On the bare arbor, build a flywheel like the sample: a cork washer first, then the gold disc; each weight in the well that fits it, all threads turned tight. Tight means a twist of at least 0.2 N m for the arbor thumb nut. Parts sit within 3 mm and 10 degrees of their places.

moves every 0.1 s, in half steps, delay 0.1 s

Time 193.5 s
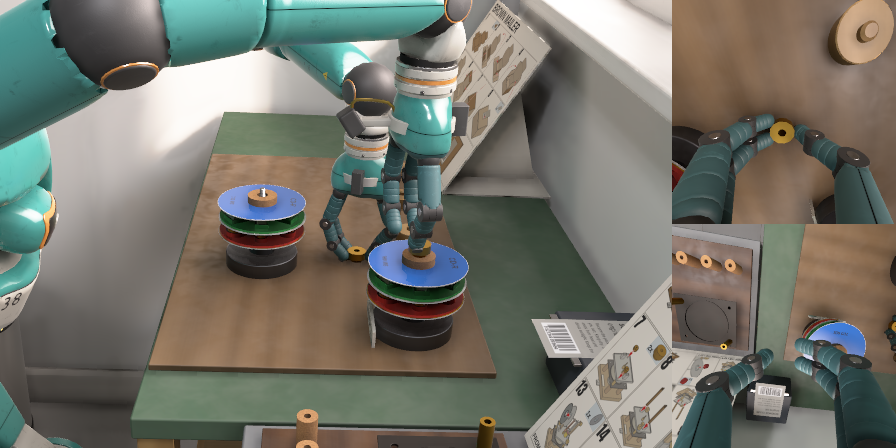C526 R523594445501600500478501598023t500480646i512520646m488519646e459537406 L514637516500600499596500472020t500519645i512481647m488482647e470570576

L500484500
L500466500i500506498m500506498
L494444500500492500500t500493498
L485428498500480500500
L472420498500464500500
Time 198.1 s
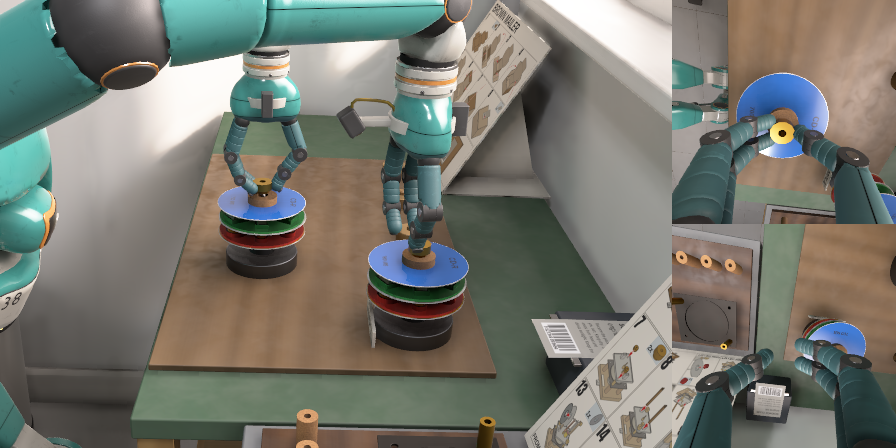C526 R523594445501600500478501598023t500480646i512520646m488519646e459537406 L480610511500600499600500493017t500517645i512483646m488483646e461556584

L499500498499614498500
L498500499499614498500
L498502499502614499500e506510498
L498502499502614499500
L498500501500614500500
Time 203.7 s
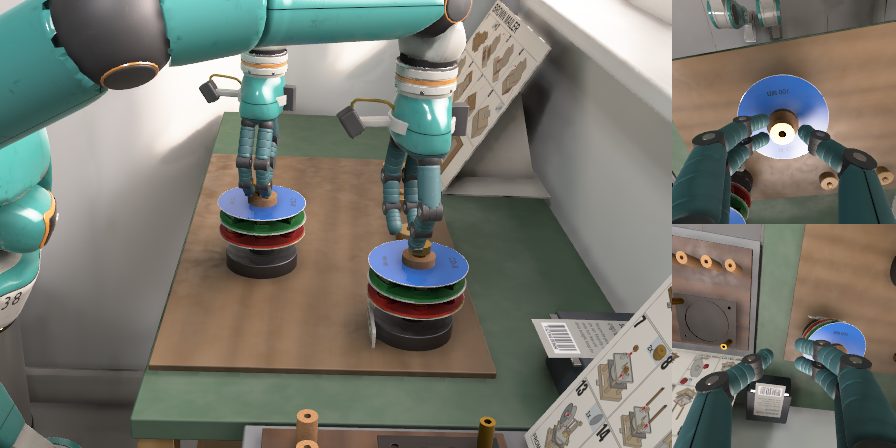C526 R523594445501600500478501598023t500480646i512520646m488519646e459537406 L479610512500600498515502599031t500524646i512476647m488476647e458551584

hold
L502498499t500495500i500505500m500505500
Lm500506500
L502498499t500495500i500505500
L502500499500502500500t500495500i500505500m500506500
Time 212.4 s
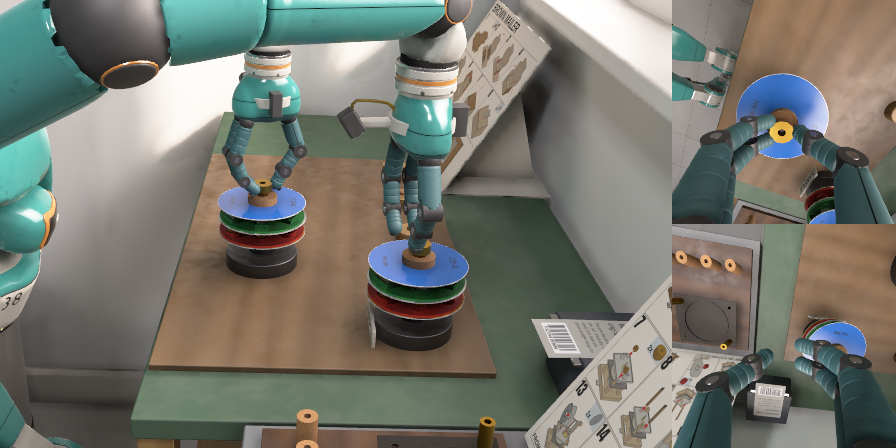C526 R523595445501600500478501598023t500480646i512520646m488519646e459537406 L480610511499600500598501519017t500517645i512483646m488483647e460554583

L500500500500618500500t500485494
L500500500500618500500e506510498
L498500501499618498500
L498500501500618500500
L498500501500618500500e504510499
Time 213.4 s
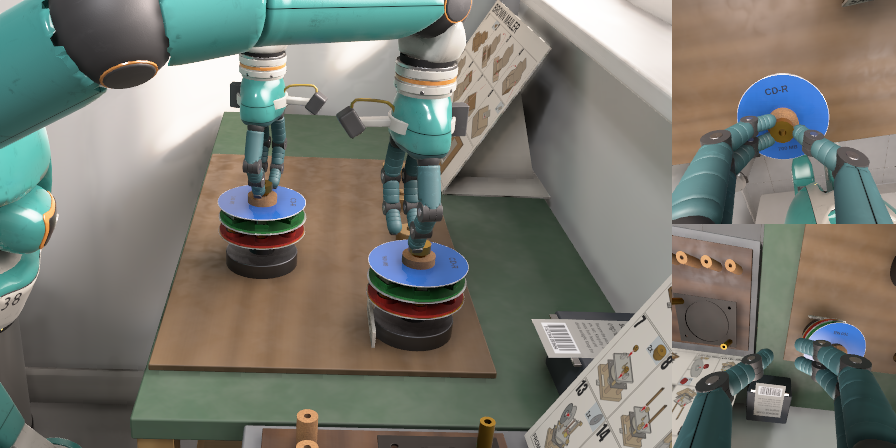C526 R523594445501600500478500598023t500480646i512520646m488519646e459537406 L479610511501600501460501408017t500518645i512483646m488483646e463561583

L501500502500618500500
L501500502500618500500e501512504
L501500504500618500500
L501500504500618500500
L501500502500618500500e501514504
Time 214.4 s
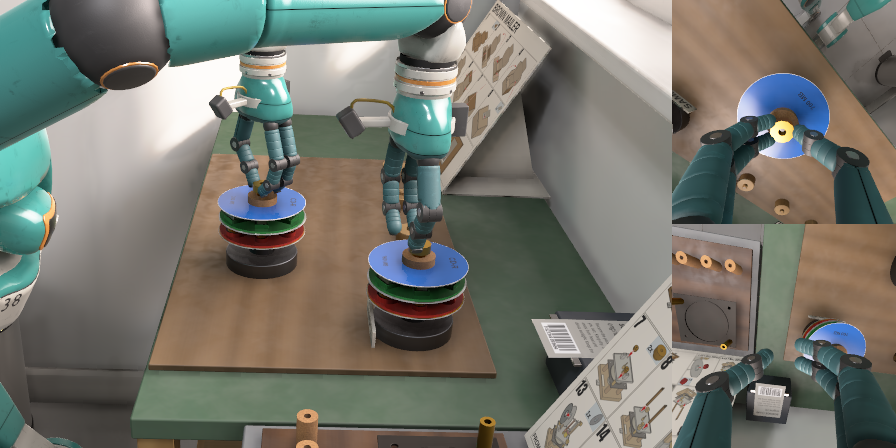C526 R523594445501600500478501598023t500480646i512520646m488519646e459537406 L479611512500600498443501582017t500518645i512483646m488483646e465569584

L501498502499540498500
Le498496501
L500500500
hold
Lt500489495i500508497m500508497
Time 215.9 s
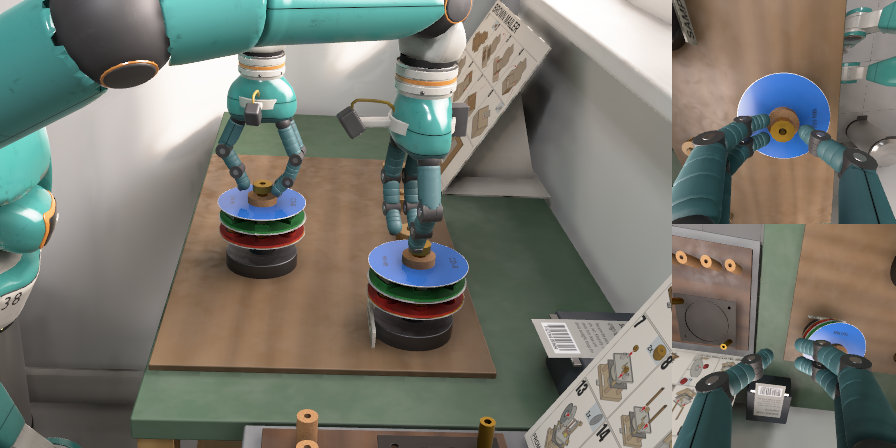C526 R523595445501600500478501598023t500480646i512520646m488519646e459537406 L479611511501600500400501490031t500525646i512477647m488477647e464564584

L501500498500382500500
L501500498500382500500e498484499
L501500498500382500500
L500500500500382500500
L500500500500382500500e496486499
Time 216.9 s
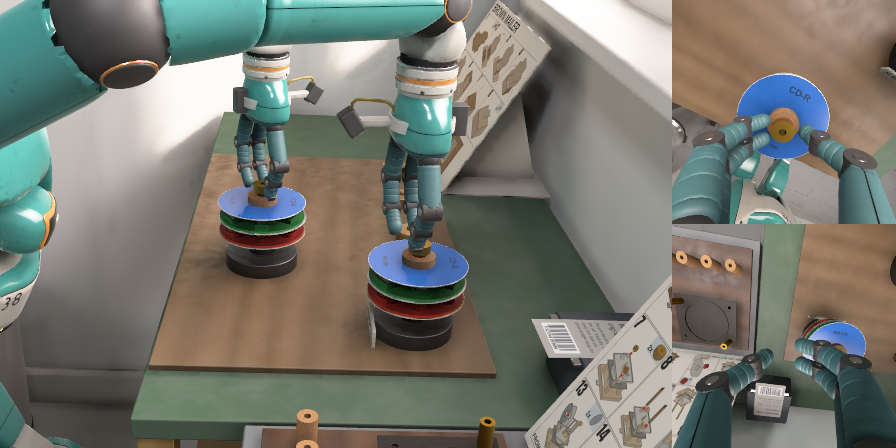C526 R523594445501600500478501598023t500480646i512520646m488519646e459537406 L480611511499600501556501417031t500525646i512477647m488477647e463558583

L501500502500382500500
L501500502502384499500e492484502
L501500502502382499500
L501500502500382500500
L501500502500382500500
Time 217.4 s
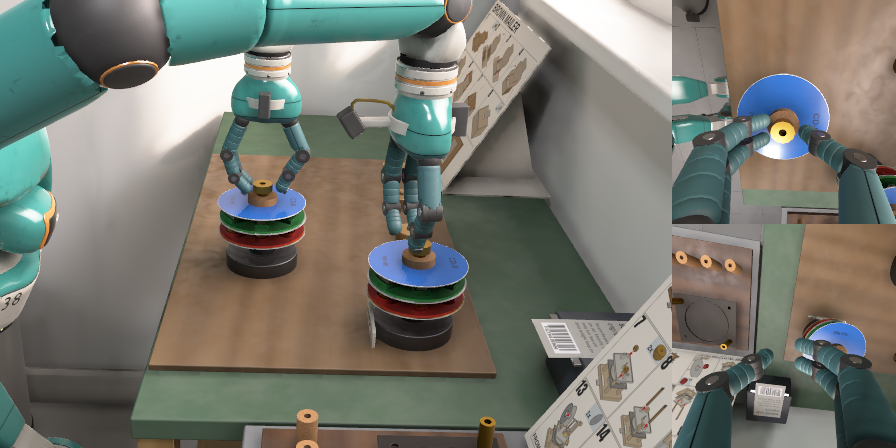C526 R523594445501600500478501598023t500480646i512520646m488519646e459537406 L480611511498600499597502522031t500525646i512477647m488477647e460554584

L499500502500382500500e490484503
L498500501500382500500
L498498501500386500500
L498500501500404500500
L498500501502426499500
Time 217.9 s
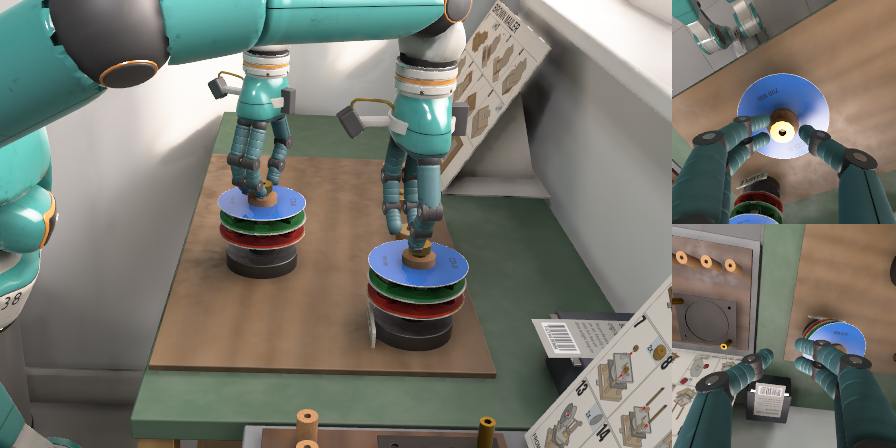C526 R523594445501600500478501598023t500480646i512520646m488519646e459537406 L480610512499600498539502592031t500525646i512477647m488477647e459551584

L500500500500458500500
L500500500500486500500
hold
hold
Lt500495500i500504500m500505500
L502500499500502500500t500494500i500505500
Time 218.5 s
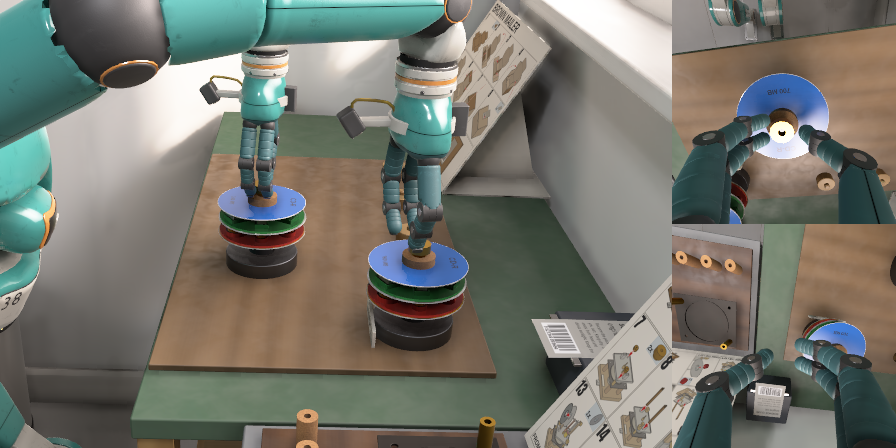C526 R523594445501600500478501598023t500480646i512520646m488519646e459537406 L479610512500600498514502599031t500525646i512477647m488477647e458551584

Lt500494500m500505500
Lt500494500i500505500m500506500
Lt500494500i500505500m500506500
L500500500500506500500t500497499i500502499m500502499
L500502500500528500500t500491496i500506498m500506497e498496501
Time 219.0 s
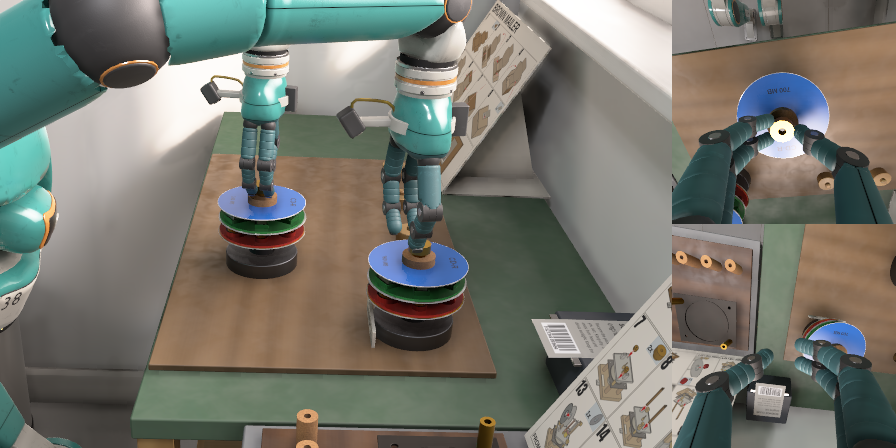C526 R523594445501600500478501598023t500480646i512520646m488519646e459537406 L480610512500600498515502599019t500518647i512482647m488482648e458551584

L500502500500554500500t500486493i500510496m500510495
L500500500500584500500t500484493i500512496m500512496
L500500500500606500500m500512496
L500500500500616500500
L500500500500618500500e505506496
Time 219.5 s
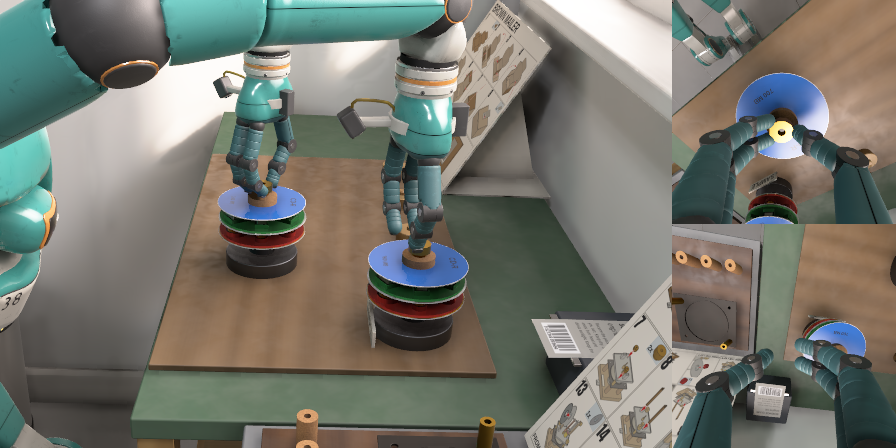C526 R523594445501600500478501598023t500480646i512520646m488519646e459537406 L480611512499600498574502567017t500517645i512482646m488483646e460553584

L500500500500618500500
L500500500500618500500
L500500500500618500500
L500500500500618500500
L498500501499618498500e502508501
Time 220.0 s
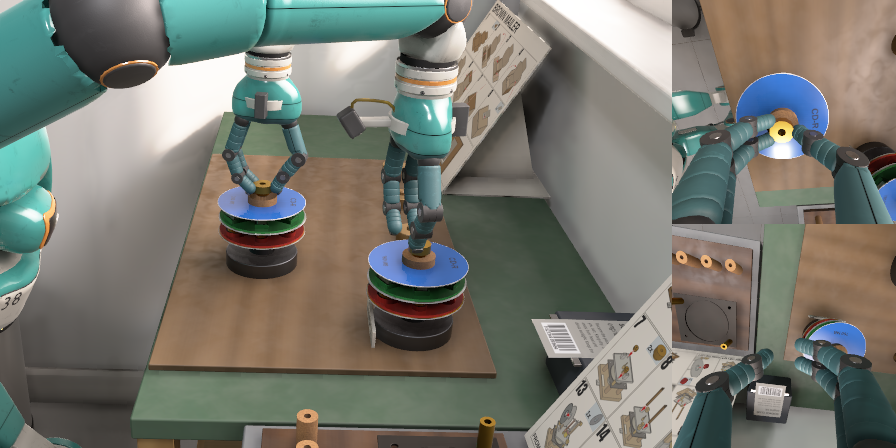C526 R523594445501600500478500598023t500480646i512520646m488519646e459537406 L480611511498600500594501465017t500517645i512483646m488483646e462557583

L499500502499618498500
L499500502500618500500
L501500502502618499500
L501500502500618500500e502508501
L501500502500618500500
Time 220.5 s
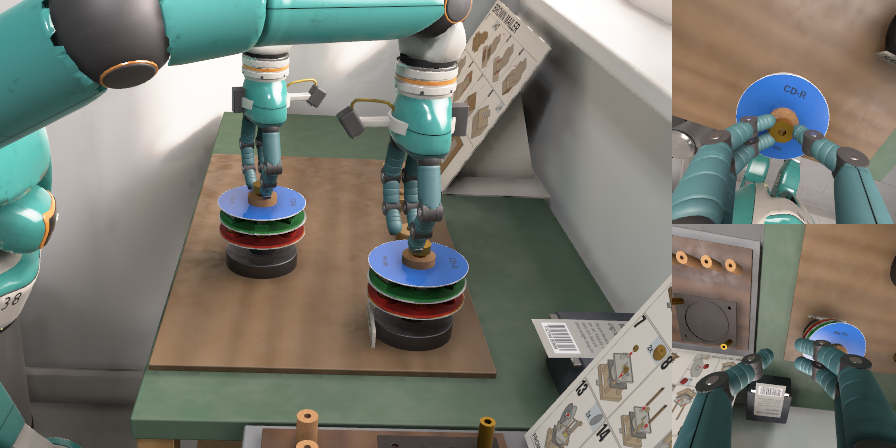C526 R523594445501600500478501598023t500480646i512520646m488519646e459537406 L479611511499600501523501403017t500517645i512483646m488483646e463559583

L501500504499618498500
L501500504499618498500
L501500504500618500500e499508504
L502500501500618500500
L502498501500618500500
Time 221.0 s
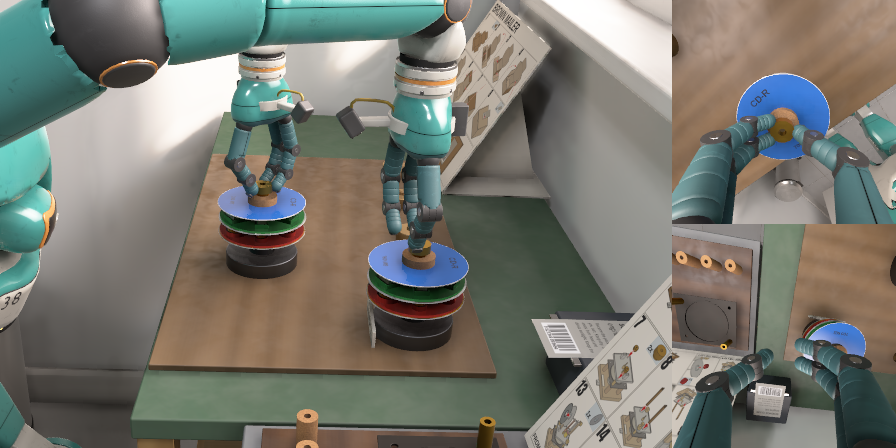C526 R523594445501600500478501598023t500480646i512520646m488519646e459537406 L479611511501600500425501434017t500517645i512483646m488484646e463562583

L503500503499618498500
L502500501499618498500e501514504
L502498501500618500500
L502500501500618500500e501510502
L502500501500616500500
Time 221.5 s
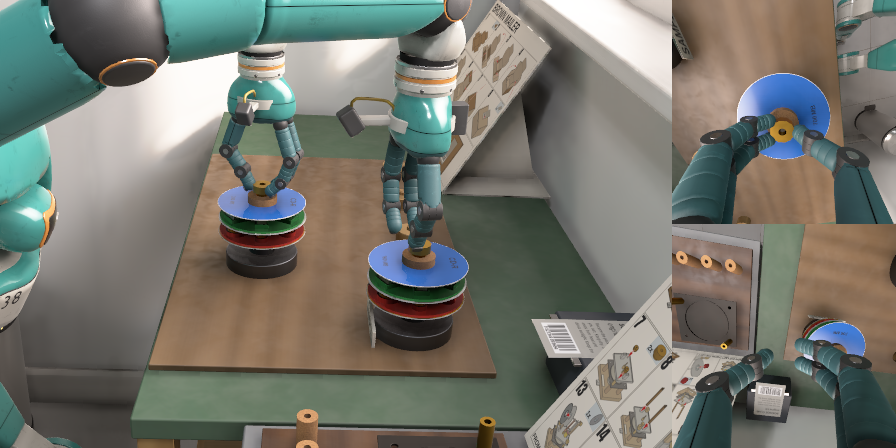C526 R523594445501600500478500598023t500480646i512520646m488519646e459536406 L479611512501600499407501536017t500517645i512483646m488484646e464566584

L502498501500598500500
L502500501500572500500
L502500499500540500500
hold
L500498500500502500500
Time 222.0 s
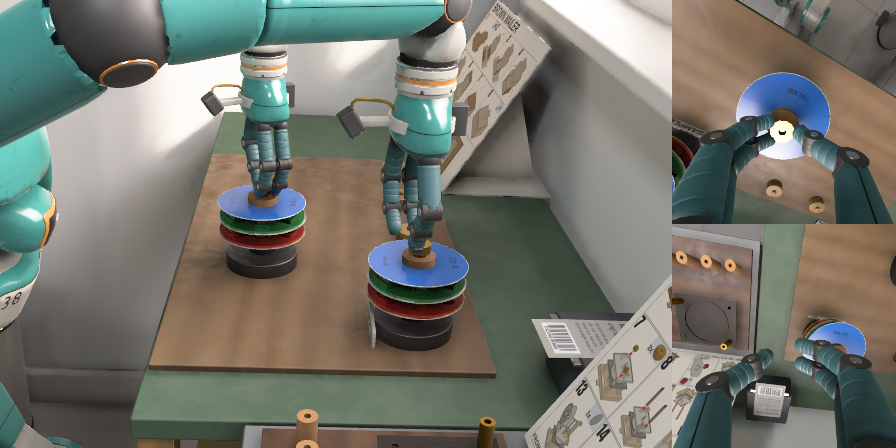C526 R523594445501600500478501598023t500480646i512520646m488519646e459537406 L479611512500600498458502591017t500517645i512483646m488484646e465569584

hold
Lt500488496i500508497m500508497
Lt500496499i500503499m500503499
L502500499500494500500t500501500i500499500m500499500
L500500500500472500500t500502500i500498500m500498500e496492501
L500500500500446500500t500503500i500497500m500497500
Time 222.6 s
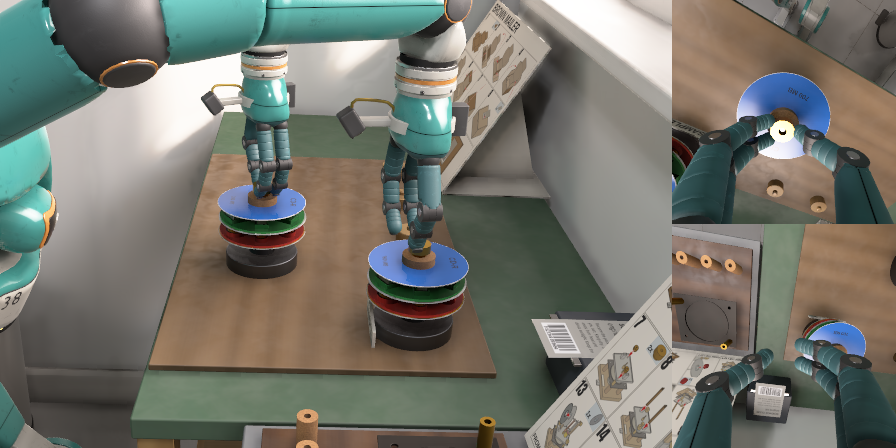C526 R523594445501600500478501598023t500480646i512520646m488519646e459537406 L479611512500600498455502589020t500519646i512482647m488482647e465569584

L498500501500418500500t500504500i500496500m500496500
L498500499500396500500t500505500i500495500m500495500e496484501
L498500499500384500500i500497500
L499500498500382500500
L499502498498382501500
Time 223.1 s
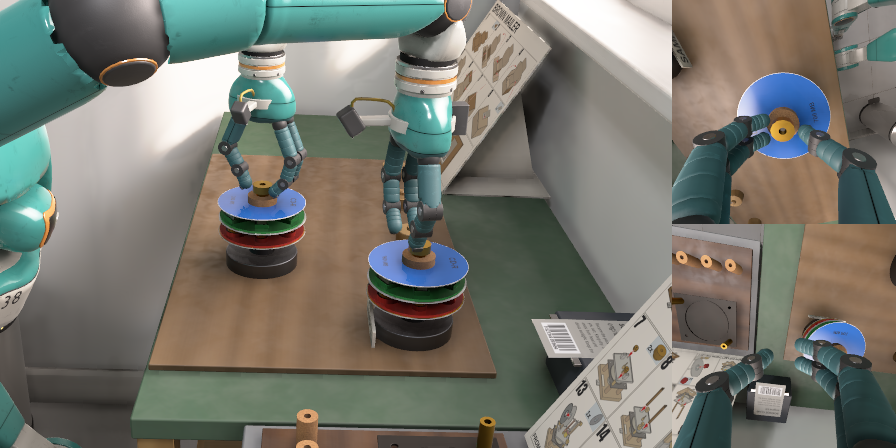C526 R523594445501600500478501598023t500480646i512520646m488519646e459537406 L479611512501600500401501513031t500525646i512477647m488477647e464565584

L499500498498382501500e494482502
L499500498500380500500
L501498498500380500500t500499500
L501500498500382500500
L502500499500382500500e497482497
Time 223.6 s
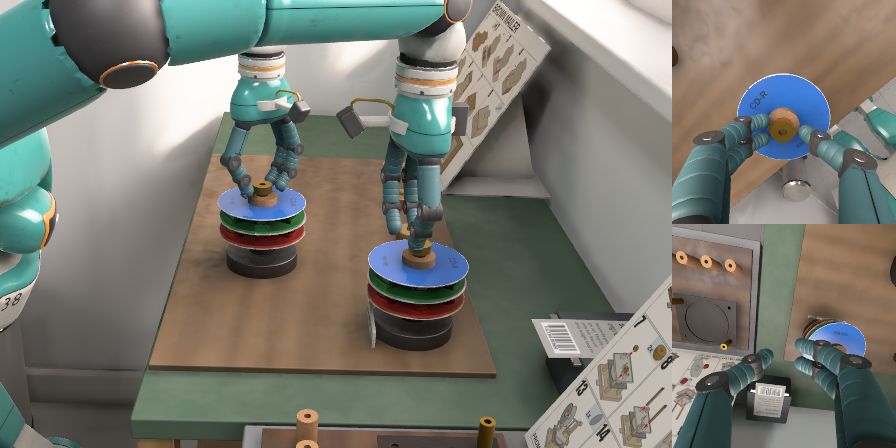C526 R523594445501600500478501598023t500480646i512520646m488519646e459537406 L479611511501600500443501418031t500525646i512477647m488476647e463562583

L502500499500382500500
L502500499500382500500
L500500500500382500500
L500500500500382500500e496486499
L502500499500382500500
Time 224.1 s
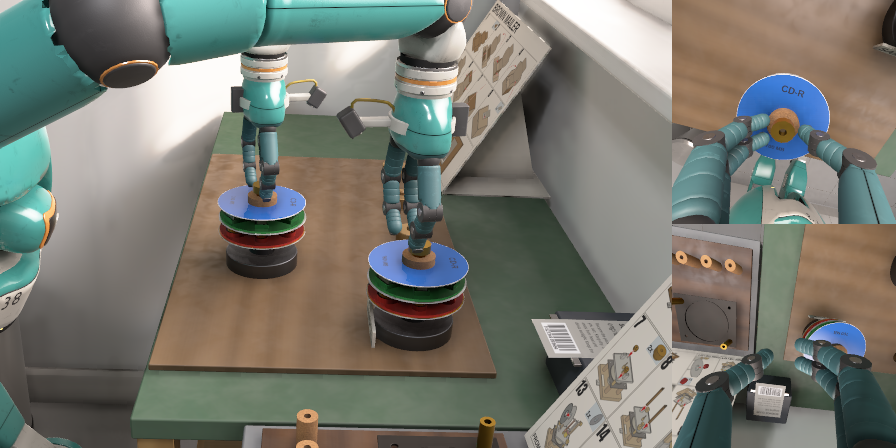C526 R523594445501600500478501598023t500480646i512520646m488519646e459537406 L479611511500600501546501411031t500524646i512477647m488476647e463558583

L502500501500380500500
L502500501500382500500e494488502
L501500502500382500500
L501500502500382500500
L501500502500382500500e492486502
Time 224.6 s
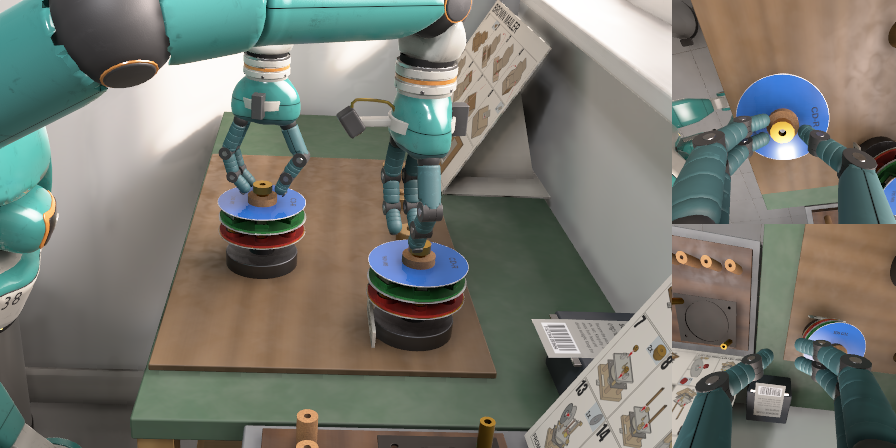C526 R523594445501600500478501598023t500480646i512520646m488519646e459537406 L480611511499600500600501501031t500524646i512477647m488476647e461555583

L501500502500382500500
L498498501500382500500
L498500501500382500500e492486502
L498500501500384500500
L498500501500402500500
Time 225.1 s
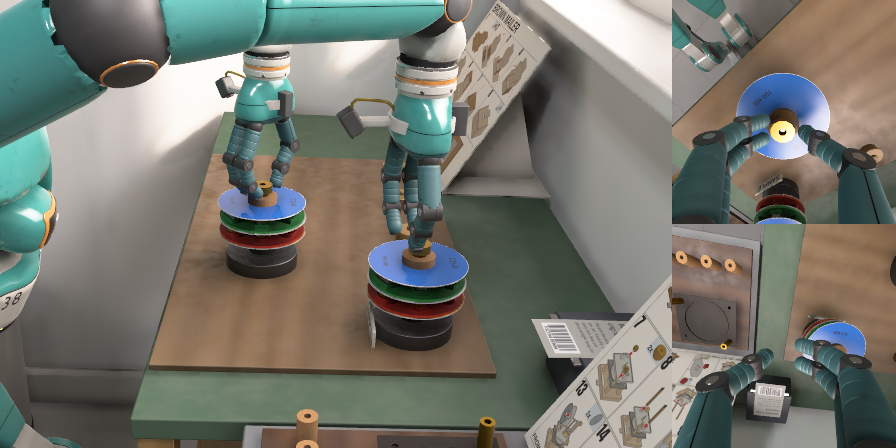C526 R523594445501600500478501598023t500480646i512520646m488519646e459537406 L480611512499600499555501583031t500524646i512477647m488476647e459552584

L498500501500428500500
L500500500500460500500
hold
L500500500
hold
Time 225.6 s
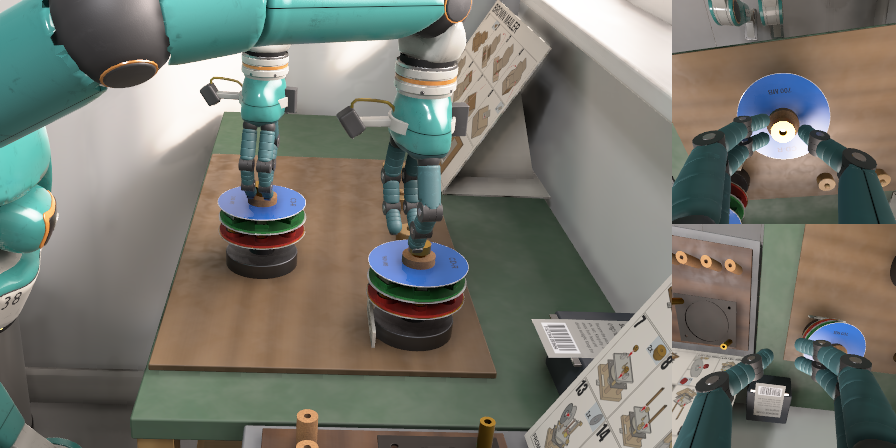C526 R523594445501600500478501598023t500480646i512520646m488519646e459537406 L480611511500600498514502599031t500524646i512477647m488476647e459551584

Lt500495500i500504500m500504500
Lt500494500i500505500m500505500
Lt500494500i500505500m500505500
L501500502500502500500t500494500i500505500m500505500
Lt500499499i500505500m500505500
Li500501500m500502500
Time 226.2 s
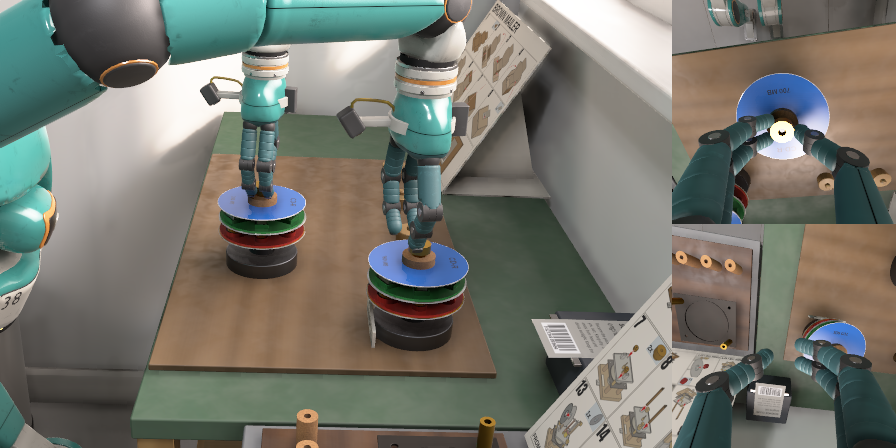C526 R523594445501600500478501598023t500480646i512520646m488519646e459537406 L480611512500600498515502599020t500519646i512481647m488482647e458551584

L500500500500504500500t500493497i500505498m500504498
L500500500500526500500t500486495i500508497m500508497e499496498
L500500500500554500500t500482493i500512495m500511495
L500500500500586500500t500484494m500511496
L499500498500606500500
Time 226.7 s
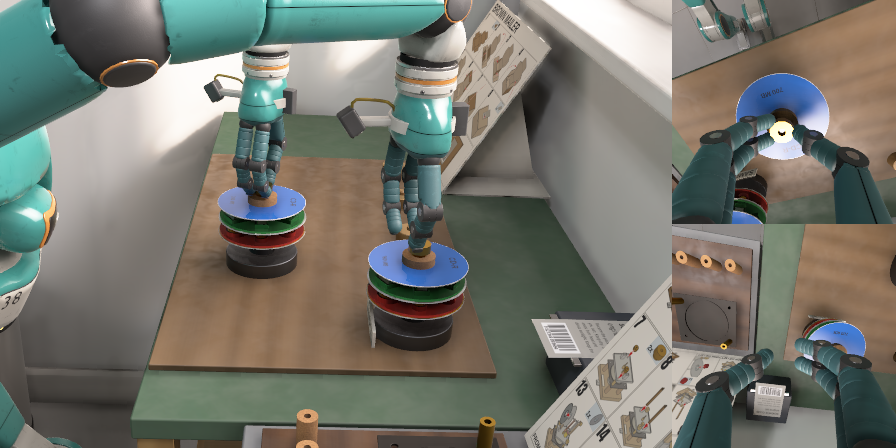C526 R523594445501600500478501598023t500480646i512520646m488519646e459537406 L480611512499600498550502587017t500517645i512483646m488483646e459552584

L499500498500616500500i500511496e506510498
L499500498500618500500
L499500498500618500500
L500500500500618500500
L498500501500620500500e505508496
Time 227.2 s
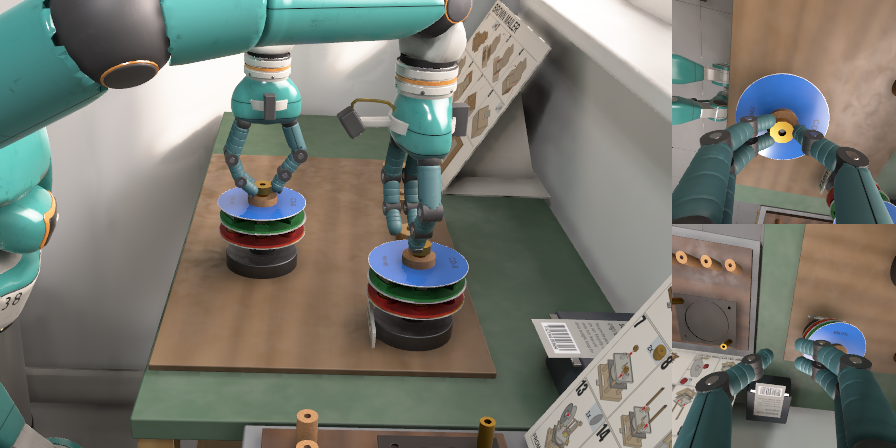C526 R523594445501600500478501598023t500480646i512520646m488519646e459537406 L480611511499600499600501508017t500517645i512483646m488483646e461555584

L498500501500618500500
L498500501500618500500
L498500501500618500500
L499500502500620500500e504510499
L499500502500620500500
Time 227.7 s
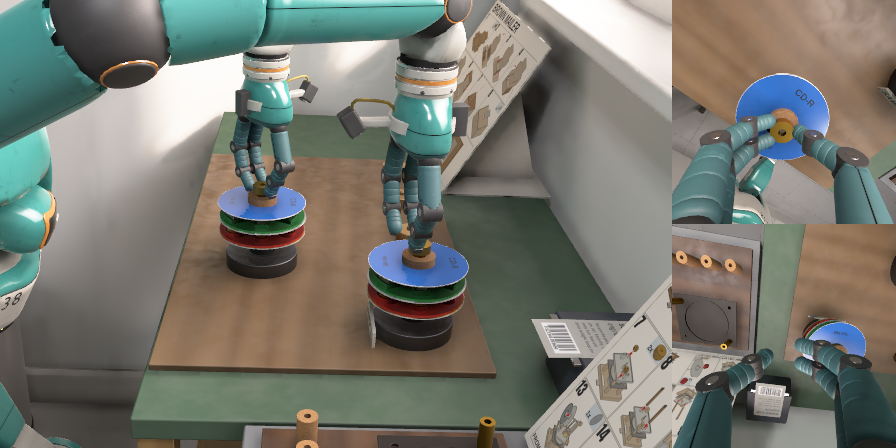C526 R523594445501600500478500598023t500480646i512520646m488519646e459537406 L480611511499600500553501415017t500517645i512483646m488483646e462558583

L499500502500618500500
L499500502500618500500e502510501
L501500504500618500500
L501500504499618498500
L501500504499618498500e499510504
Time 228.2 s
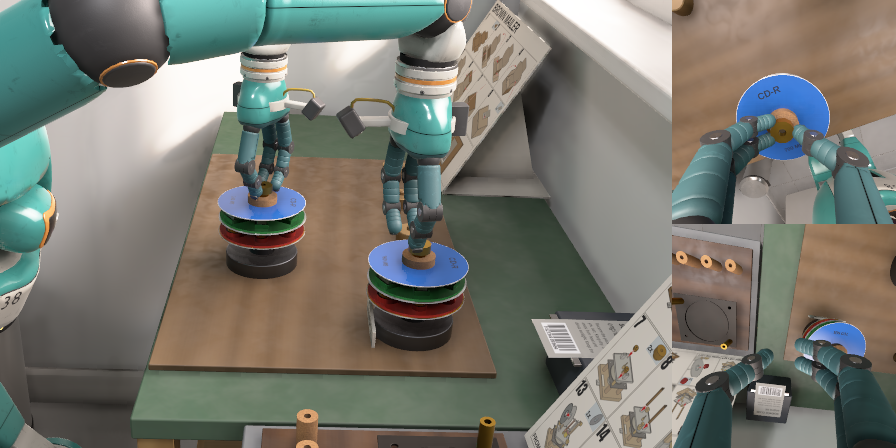C526 R523594445501600500478500598023t500480646i512520646m488519646e459537406 L479611511500600500449500414017t500518646i512483646m488484646e463561583

L501500504500614500500
L501500504500586500500
L502500499500468500500
R500502500 Li500512496m500507498
hold
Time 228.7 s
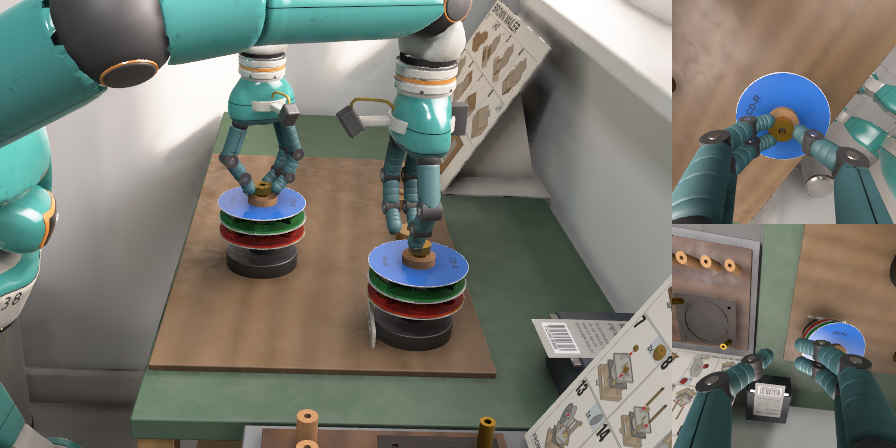C526 R523594445501600500478501598023t500480646i512520646m488519646e459537406 L479611511500600500418500442017t500518646i512482646m488484646e464564584

hold
L502500499m500510496
L502500499499500498500t500479490i500516494m500514494
L502500499499508498500t500472486i500521491m500519492
L502500499500518500500i500522491m500519492
L502500499500528500500t500472486e499498502
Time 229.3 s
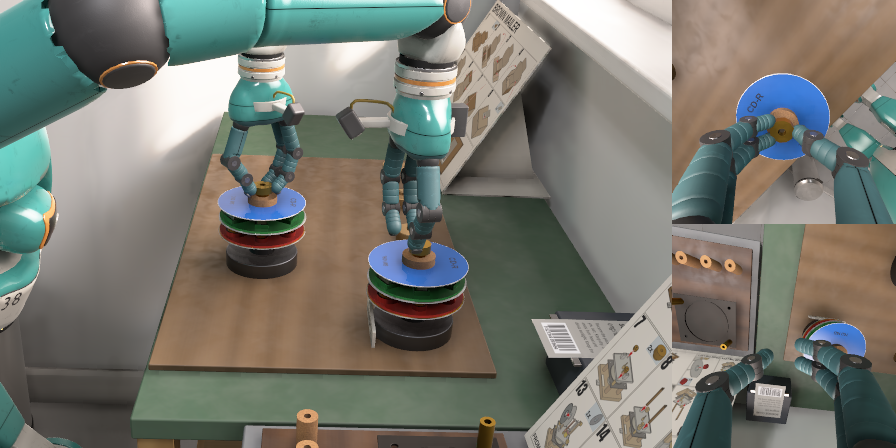C526 R523595445501600500478501598023t500480646i512520646m488519646e459537406 L479611511501600500417501444016t500517645i512483646m488484646e464564583

L502500501500534500500
L502500499500536500500
L504500499500538500500
L504500499500538500500
L503500497500534500500
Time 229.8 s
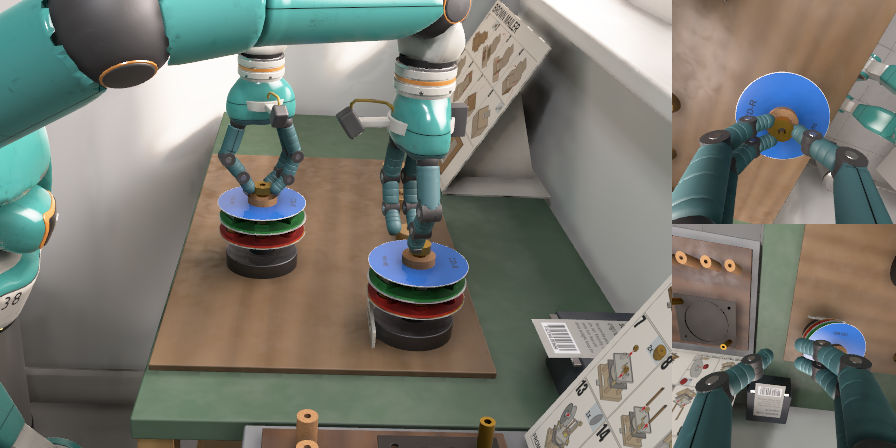C526 R523594445501600500478501598023t500480646i512520646m488519646e459537406 L479611512501600500404501473015t500516645i512482646m488486646e464564584

R502500499 L503500497499524498500
L503500497498518499500i500523490m500515493
L500500500500498500500
hold
L501500498
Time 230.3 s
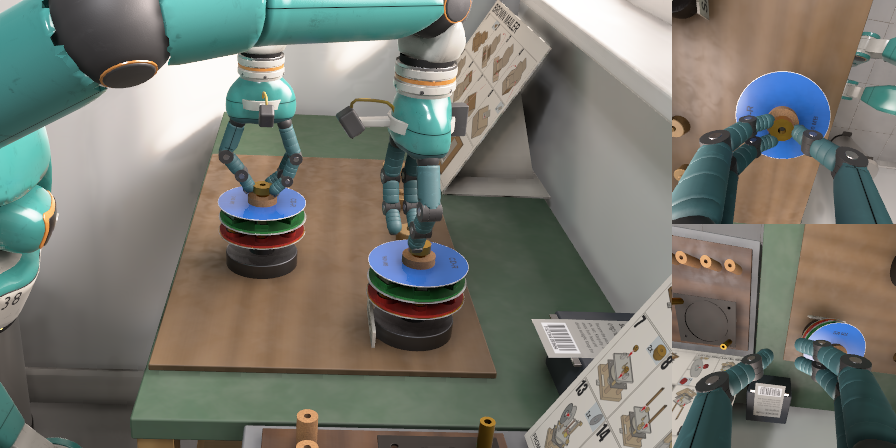C526 R523594445501600500478501598023t500480646i512520646m488519646e459537406 L479611512501600500401501484015t500516645i512482646m488487645e464565584

hold
L501500498500502500500
Lt500477488i500521491m500513494
Lt500490496i500509497m500506498
L502500499500500500500t500501500i500499500m500499500
Lt500502500i500498500m500498500
Lt500503500i500497500m500497500
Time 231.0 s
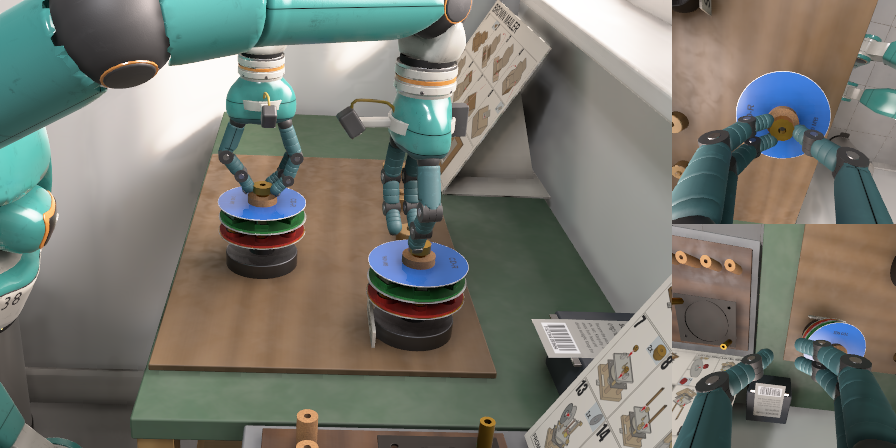C526 R523594445501600500478501598023t500480646i512520646m488519646e459537406 L479611512501600500401501484019t500519646i512480647m488485646e464565584

L499500498t500503500i500496500m500496500
L499498498t500511500i500490500m500488501
L499486498t500518500i500483500m500477500
L500472500t500524500i500477500m500471500
L502458493t500523500i500478500m500475500
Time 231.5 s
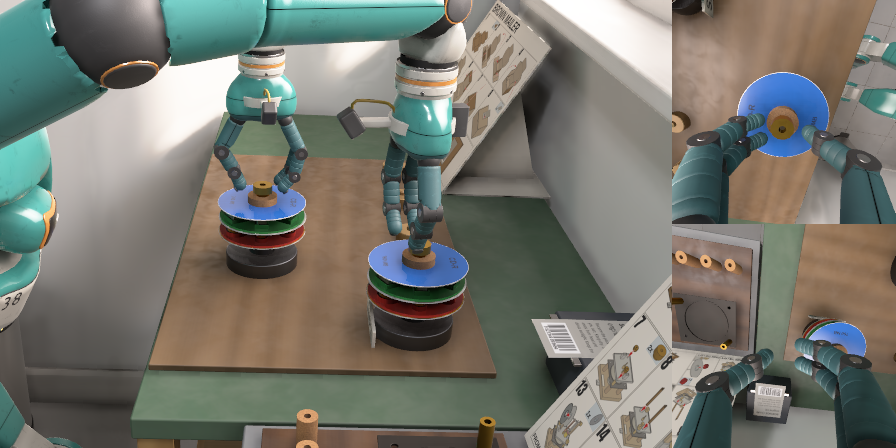C526 R523594445501600500478501598023t500480646i512520646m488519646e459537406 L479608511501600500401501484054t500536646i512464647m488465646e464564583

L503452482
L508452456
L514458432
L519464413500498500500e535468417
L519468405498498501500e525456414
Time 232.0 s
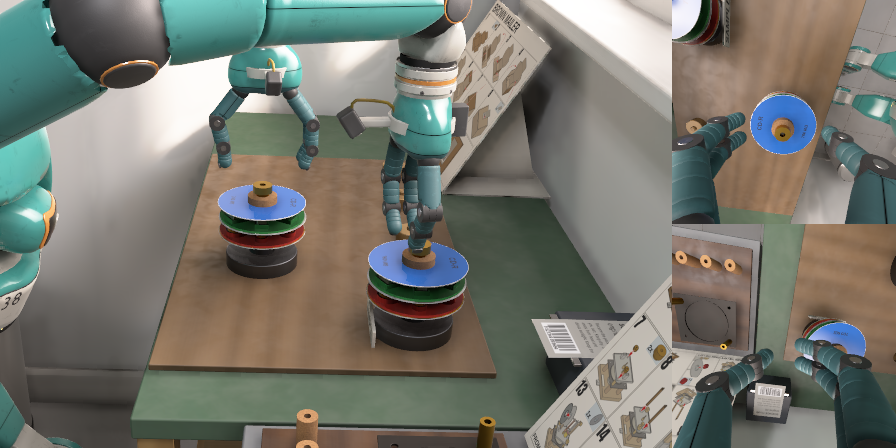C526 R523595445501600500478501598023t500480646i512520646m488519646e459537406 L482597498500600500401500483084t500551646i512450647m488450646e471558569

L517472414498498501500e519462420
L513478430e516480431
L511486451e509488452
L508492469
L504494484
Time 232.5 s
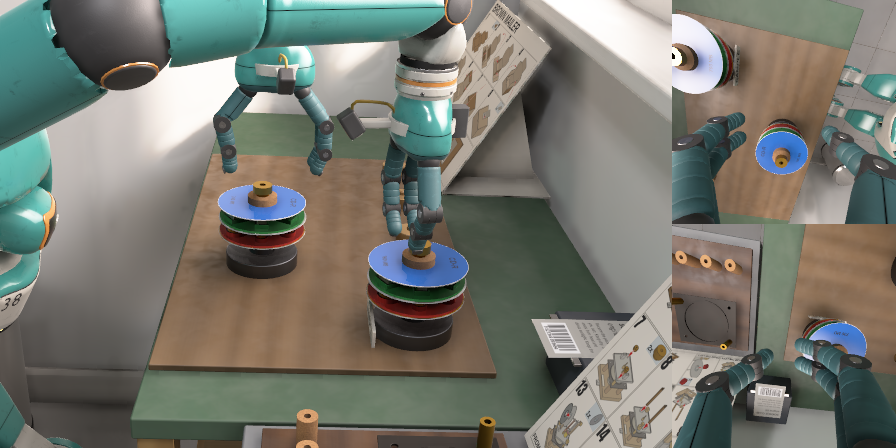C526 R523595445501600500478501598023t500480646i512520646m488519646e459537406 L485591481500600500402500482084t500551646i512450647m488450646e474551553

hold
hold
hold
hold
hold
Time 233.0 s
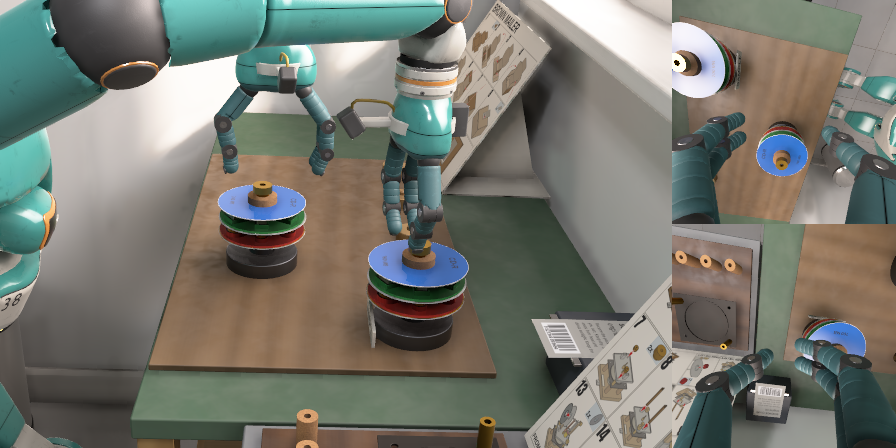C526 R523594445501600500478501598023t500480646i512520646m488519646e459537406 L485591480500600500402500482084t500551646i512450647m488450646e474551552

hold
hold
hold
hold
hold
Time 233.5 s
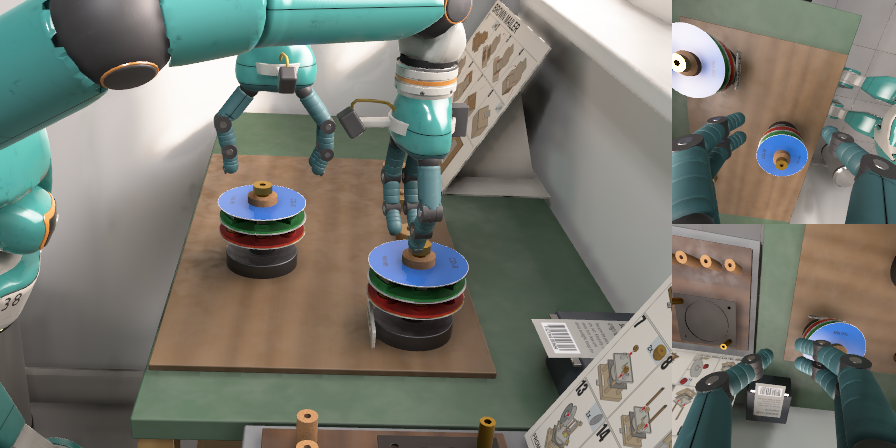C526 R523594445501600500478501598023t500480646i512520646m488519646e459537406 L485591480500600499402500483084t500551646i512450647m488450646e474551552

done
